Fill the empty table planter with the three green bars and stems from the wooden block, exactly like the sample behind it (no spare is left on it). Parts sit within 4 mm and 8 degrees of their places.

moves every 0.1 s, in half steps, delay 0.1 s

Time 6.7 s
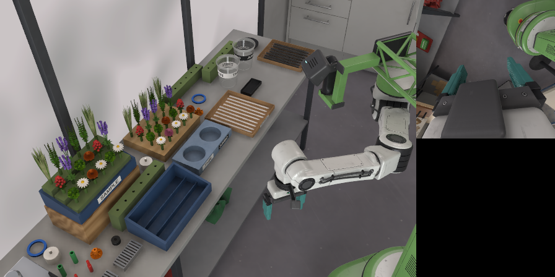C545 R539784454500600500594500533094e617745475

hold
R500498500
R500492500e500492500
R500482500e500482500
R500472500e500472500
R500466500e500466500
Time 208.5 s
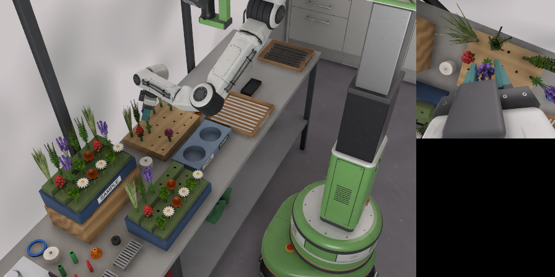C545 R412828617466594500501500600037e483755554

hold
hold
R500500500500500500497
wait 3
R500500500500500500497
hold
hold
R500476500
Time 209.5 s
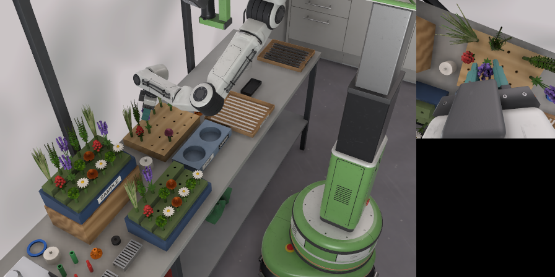C545 R412828617466594500501500600033e483755554

R502448498
R506422485
R517414468500502500497e509458457
R530426440500502500508e534456440
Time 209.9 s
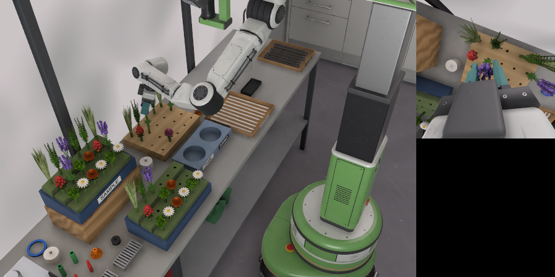C545 R412818616466594501501500600033e483752551

R541444417500502500500e561462429
R546456407e577466429
R548458404500502500500e582466435
R546458403e586462438
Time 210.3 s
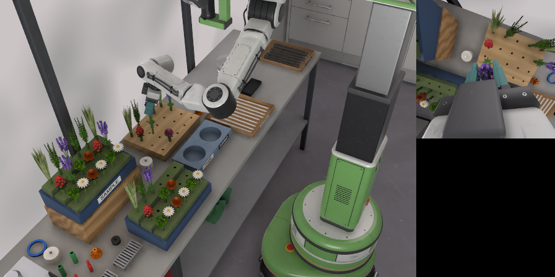C545 R421804598465594501503500600033e494743537

R544458403500502498500
R542458401500502498500
R540458401500504500500
R535456400
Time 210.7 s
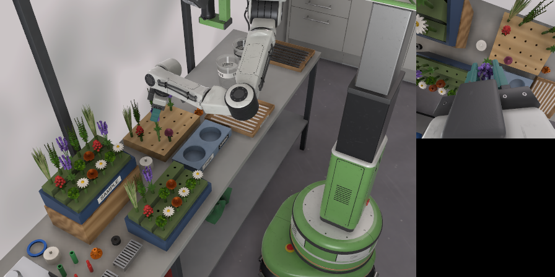C545 R430796578466594502504500600032e512735526

R533456398
R527458397500502498500
R523458395e565458483
R517458394500502500500e557460488
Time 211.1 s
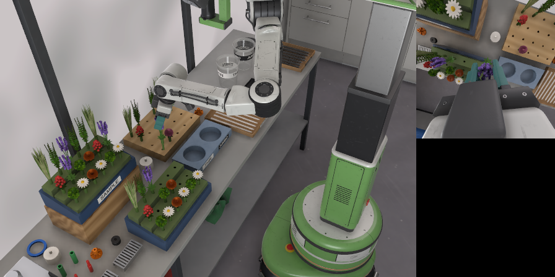C545 R437787557466594502506500600032e529728520

R513456394
R505456395500502500500
R497456396
R491460394500502500500
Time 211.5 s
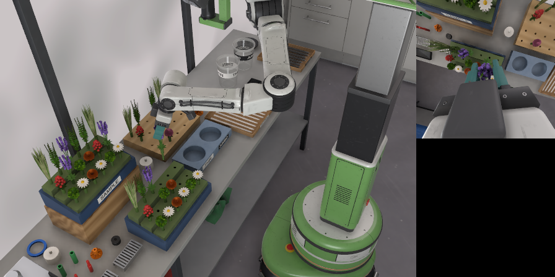C545 R438778535466594503508500600032e539721518

R484466391498502500500e494480497
R476478390498502500500e475484497
R469494395498502500500e462492498
R471528415e460514502
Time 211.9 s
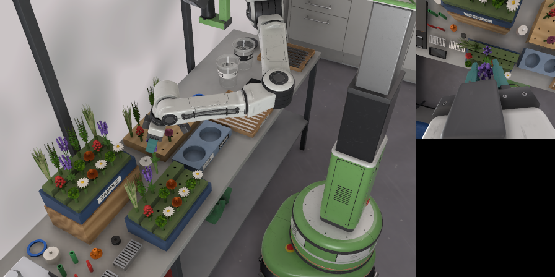C545 R435772512466594503509500600032e538717517

R477558438e469532507
R488582467500500500508e479546510
R495592488e489552513
R500596500e491550513
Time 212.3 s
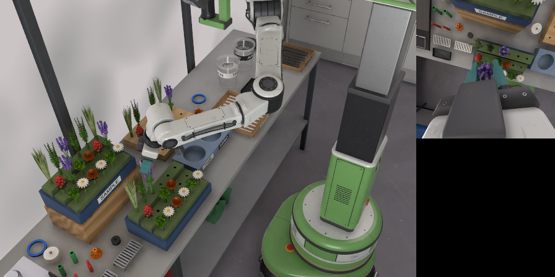C545 R431784501466594504510499600032e531722519

R500592502e494548515
R500578502e493540513
R500558502
R500530500
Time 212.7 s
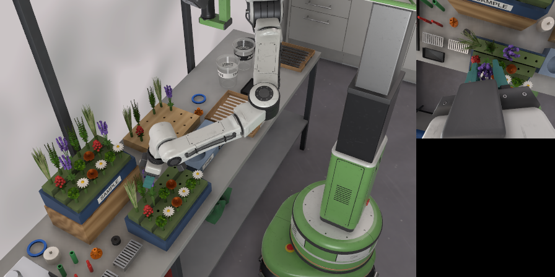C545 R431802501466594504510500600032e529732521

R502510500
hold
hold
hold
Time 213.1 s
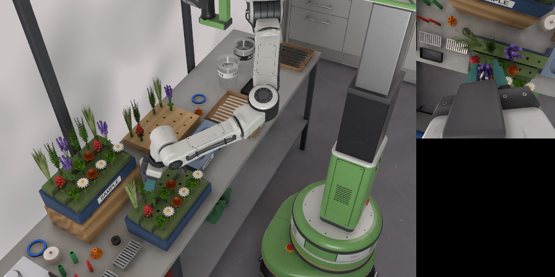C545 R431804501466594504510500600032e528734522

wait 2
R502500500
R504502498
R508504497
R510506497
R508506497
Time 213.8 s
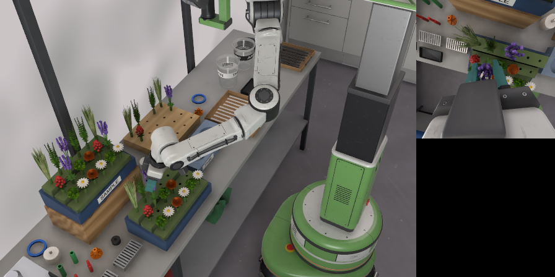C545 R431805500466594504510500600032e529735522

R506508499
R504508500
R502510500
R500510500
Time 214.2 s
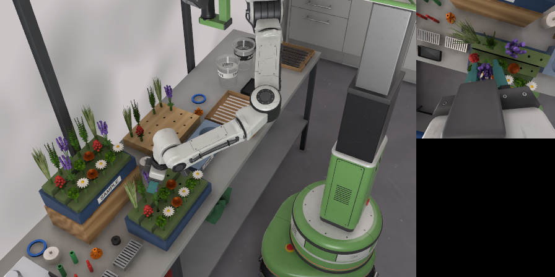C545 R433807500466594504510500600032e530736522

R500510500
R500510500
R500510500
R500510500
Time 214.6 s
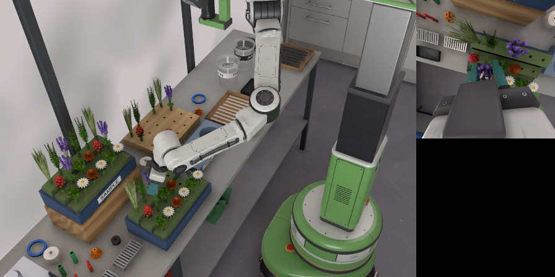C545 R433809500466594504510500600032e530737523

R500510500
R500510500
R498510500
R498510500500502498500
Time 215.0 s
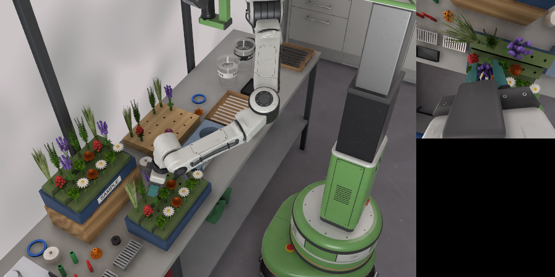C545 R433811500466594504510500600032e529738524

R498510498
R500510498502500498500
R500510498
R498510500
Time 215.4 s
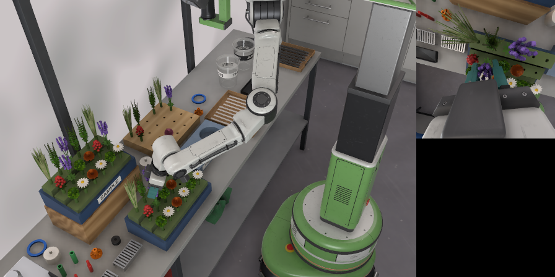C545 R432814500468594505510499599032e527739524

R498510500500500498500
R498510500
R498512500
R500508498502500500513
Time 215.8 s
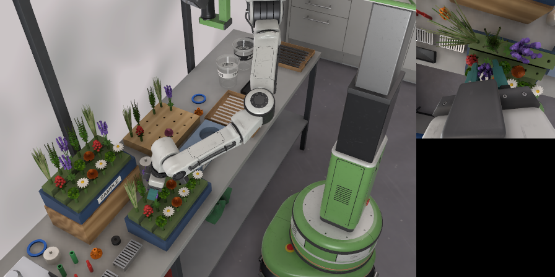C545 R432816500469595505510498599032e526740525

hold
R500500500
hold
hold
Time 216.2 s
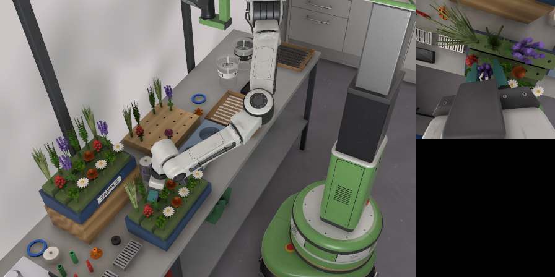C545 R432817499469595506510497599037e525741525

hold
hold
hold
hold
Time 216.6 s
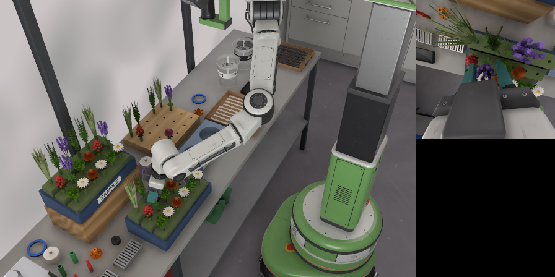C545 R432817500469595506510498599045e525741525

R500474500e505478491
R500444500
R500414500
R501402506
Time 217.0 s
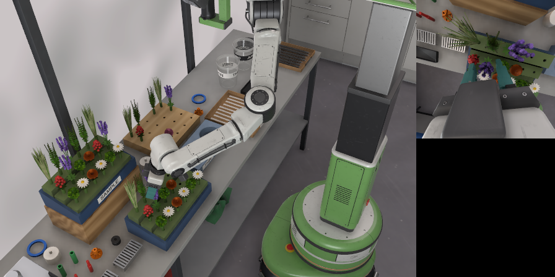C545 R432809499469595505510498599045e526737524

R493402529500504500500
R486418558500508500500e506454485
R477448587500510500500
R473476603500512500500
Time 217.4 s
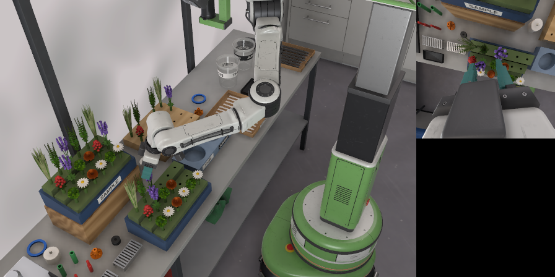C545 R430791507468595506513498599045e529728520

R472500614500514500500
R472510614500514500500e472506505
R470518614500514502500e464506506
R470522612500512502500e461510508
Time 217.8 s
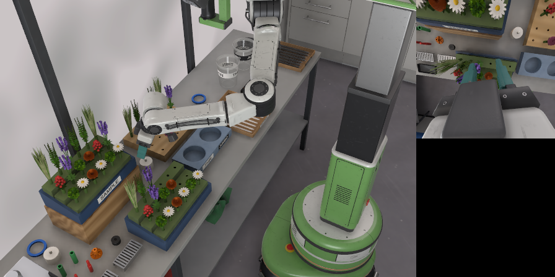C545 R424791531469595508523499597045e525727520

R472524612500512502500
R472522612500514500500
R472522612500514500500
R472524612500514502500
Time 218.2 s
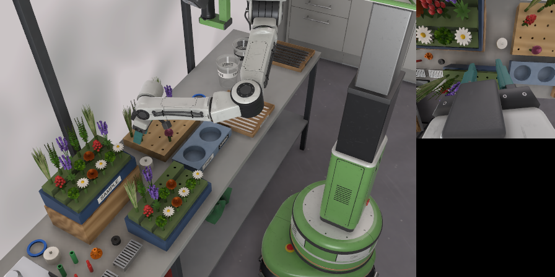C545 R418796554469595511532499595045e516730523

R472522612500514502500
R472522612500514502500e433512529
R472522614500514500500
R472522612500512502500
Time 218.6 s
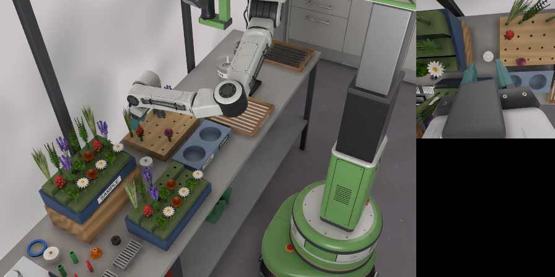C545 R413800574470594514540499592045e503734528

R472522610500512502500
R473520603500512502500
R479516585500510500500
R487512562500508500500e461504530
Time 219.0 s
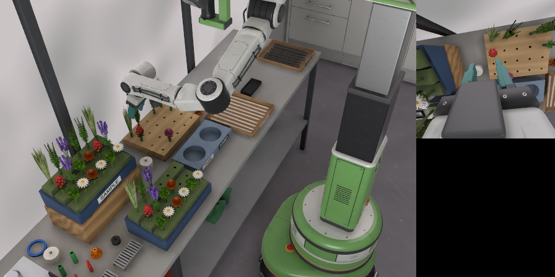C545 R406805599470594517549500587045e489737537

R493506533
hold
hold
hold
hold
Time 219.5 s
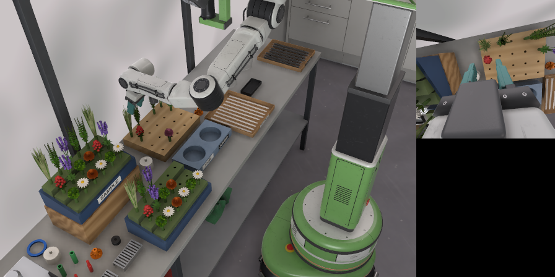C545 R405806605471594517551500586045e484738541

R500522500
R500548498
R500568500
R500576500
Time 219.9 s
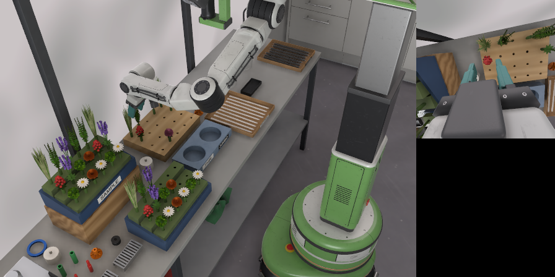C545 R405813605471594517551500586045e484741542

R500580500e504536520
R500580500e502534522
R500574500e502534522
R502566500500500502497e504532522
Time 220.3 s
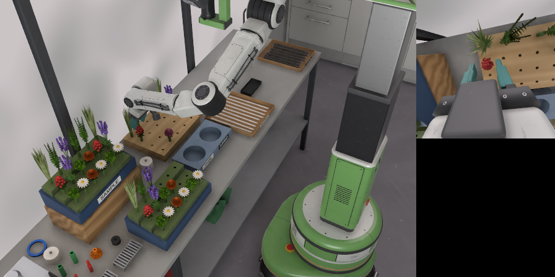C545 R405829605471594518551500586045e485749547

R500552498
R500538500
R500520500
hold
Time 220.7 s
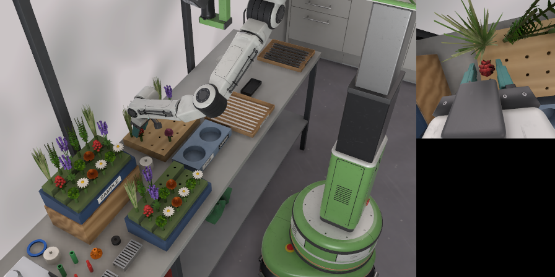C545 R405840605470594518551500586045e486754551

R500500500500500500497
hold
R500500500500500500497
R500498500
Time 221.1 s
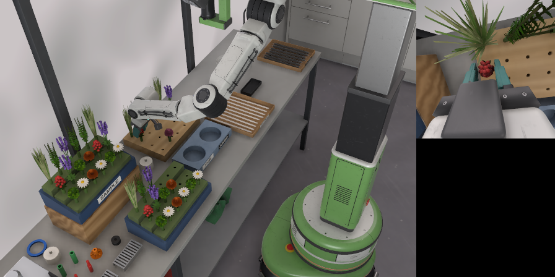C545 R405840605470594518551500586038e486755551

R500498500500500500497
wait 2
R502498500500500500497
hold
R500500500
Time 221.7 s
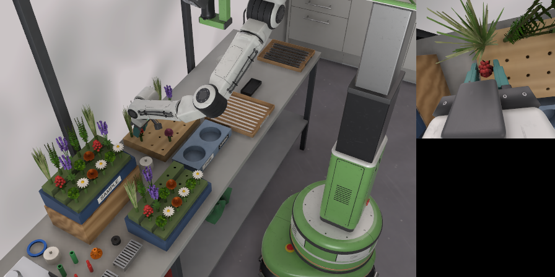C545 R405840605470594518551500586034e486755551

hold
R500500502500500500497
R500494500
R500472500
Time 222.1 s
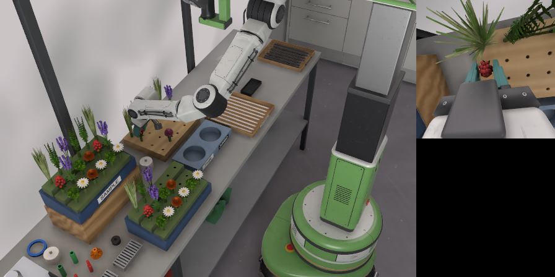C545 R405840605470594518551500586033e486755551

R502448498
R509428487500496500500
R517422472500490498497e517460456
R534436444500480498500e540466445
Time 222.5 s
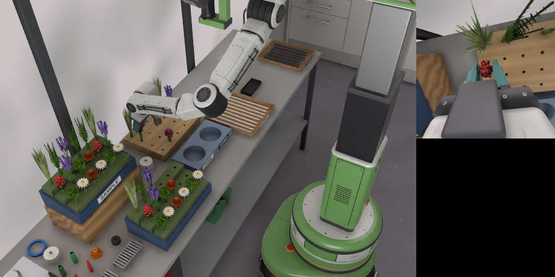C545 R405831604470594517550500587032e487751547

R550458418500470500500e566478443
R558470403500464500500e584486443
R560472403500464500500e587486450
R560472403500464500500e588486456
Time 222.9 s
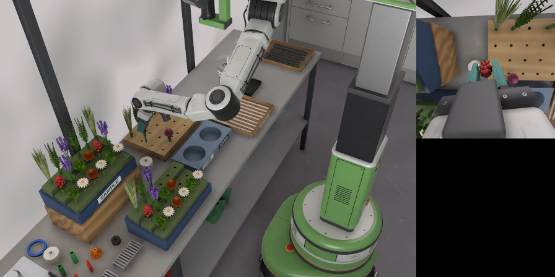C545 R414820589467594511533500595031e499745536

R560470401500464500500e586484463
R560470401500462498500e587482467
R562470403500464498500e586480473
R562472403500464500500e586480477
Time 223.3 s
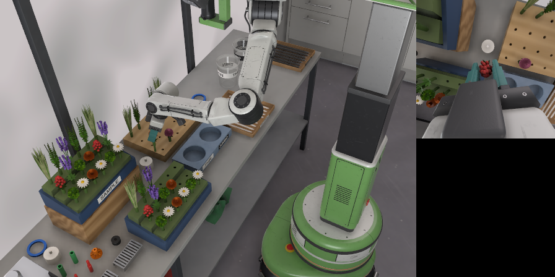C545 R427814569466594502507500600031e518742527

R562476403500464500500
R562488401500464500500
R560498403500464498500
R557508411500464498500
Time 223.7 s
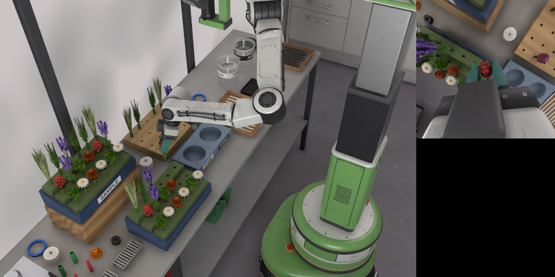C545 R440810548466594493481500598031e536739523

R548514424500468500500
R533530448500480500500
R519538468500490500500e515512508
R509528487
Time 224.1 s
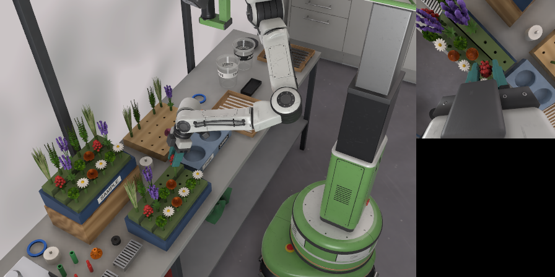C545 R450813533468594487460500592031e548740525

R504510496
hold
hold
hold
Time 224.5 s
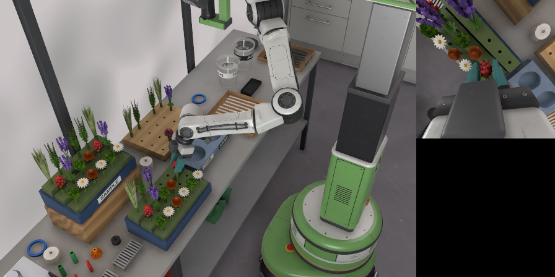C545 R451817531469594486459500591031e548741526

hold
R502500500
R504502502
R506506503
R506508503
R508508501
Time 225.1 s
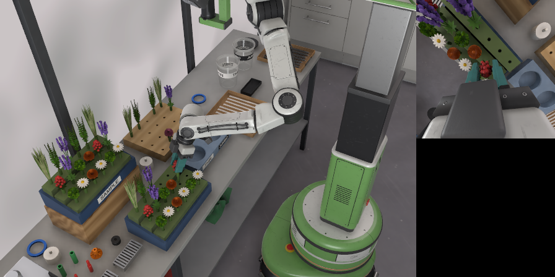C545 R451818531469594486459500591031e549742526

R506508501
R502510502
R500512500
R500512500
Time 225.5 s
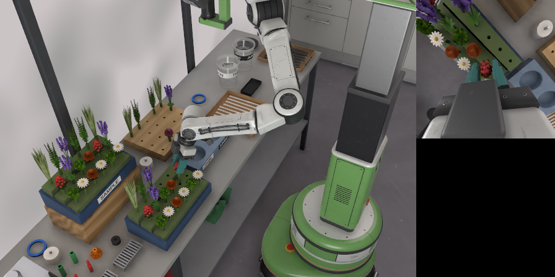C545 R452820532469594486459500591031e550743526

R500510500
R500510500
R500510500
R500510500
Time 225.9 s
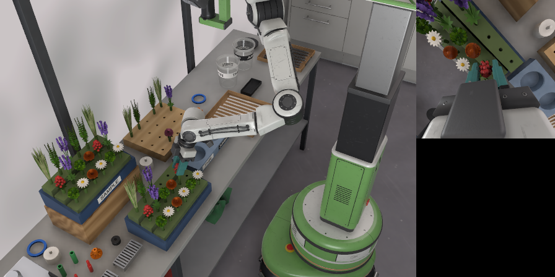C545 R452822531469594486459500591031e549744527

R500510500
R500512500
R500512500
R502512500
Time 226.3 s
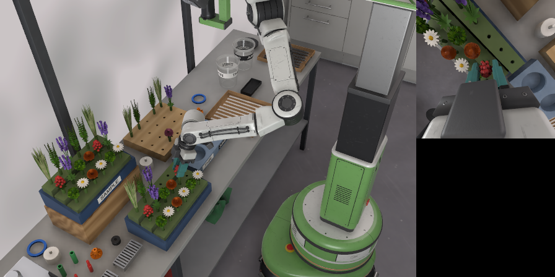C545 R452824531469594486459500591031e549745528

R502510500
R500510500
R500510500
R500512500
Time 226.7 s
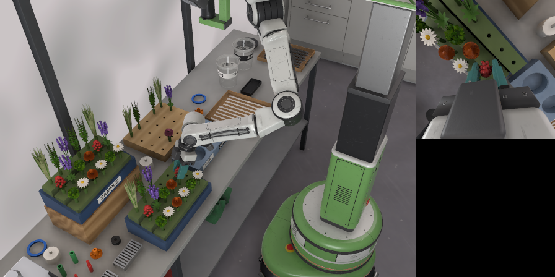C545 R452827531469594486459500591031e549746528

R500510500
R500510500500500500513
hold
hold
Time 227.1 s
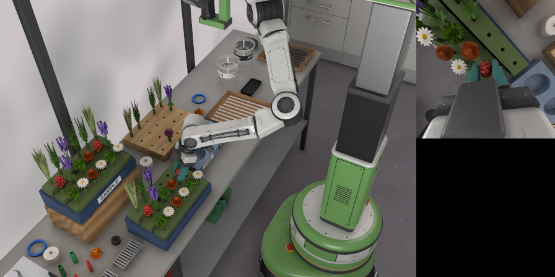C545 R452829531469594486459500591031e549747529

hold
hold
hold
hold
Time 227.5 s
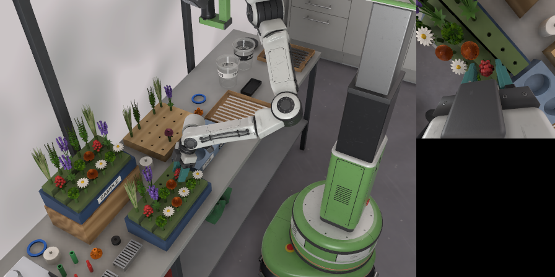C545 R452829531469594486459500591044e549748529

hold
hold
R500474500
R500448502500500500508
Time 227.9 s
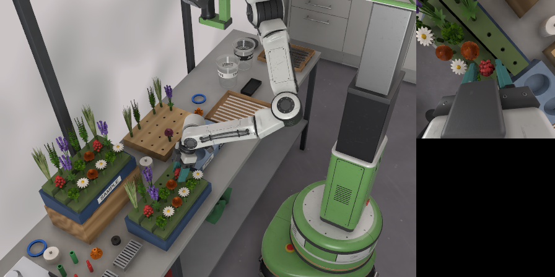C545 R452829531469594486459500591044e549748529

R499426506e502460480
R496424515500504500500
R488444536500516500500
R480470556500530500500
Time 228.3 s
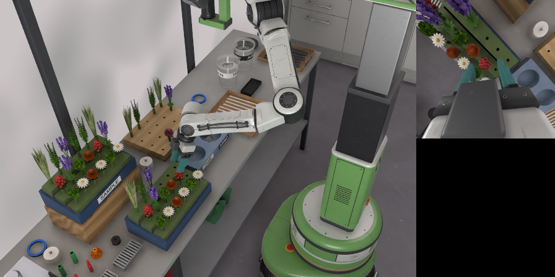C545 R452814534468594487461500592052e549741525

R475488571500538500500
R474492577500538500500
R475494581500538500500
R474496579500538500500
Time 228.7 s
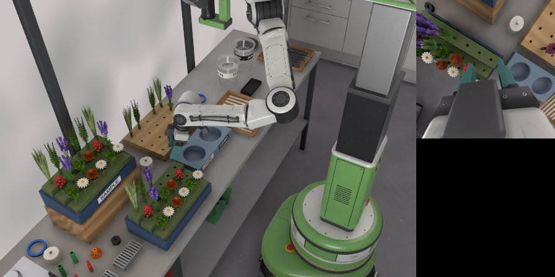C545 R447811548466594495486500599052e544739524

R474496579500538500500
R474494579500538500500
R476494579500538500500
R476494577500538500500e442492500
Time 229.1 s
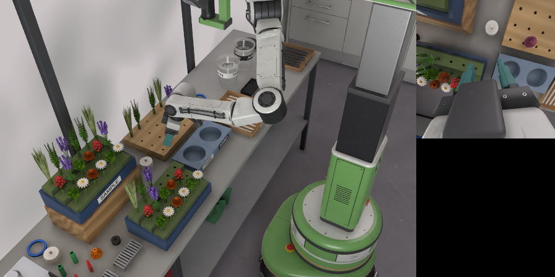C545 R441811565466594504513500599052e534738523

R476494579500536500500e438492503
R476494579500536500500
R476494579502538500500
R476494579502538500500
